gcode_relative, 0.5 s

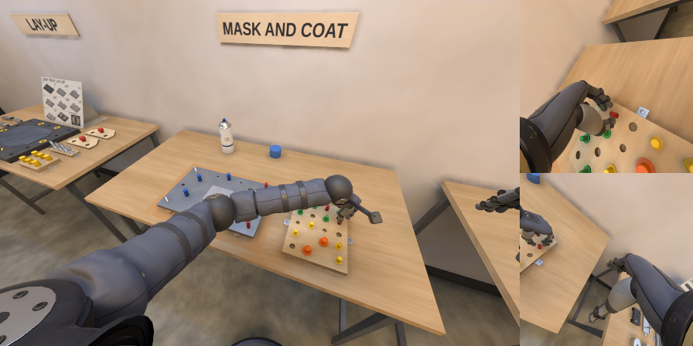R 460 -371 277, 0 0 -100, 100 0 0, 96, tips 15 -12 123, 21 106 124, 4 106 125, -13 107 122, -28 104 102. L 571 -139 64, 0 0 -100, -81 58 0, 19, tips 15 -30 124, 24 -64 125, 7 -64 126, -10 -40 66, -21 -39 60. Base. Head 18 41. Camera 130 24 594, 71 23 -66, 31 -95 0

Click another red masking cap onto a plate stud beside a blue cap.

T2 G91 G1 X-0.2 Y-0.5 Z-19.5 A0.0 B0.0 C0.0 S18.7
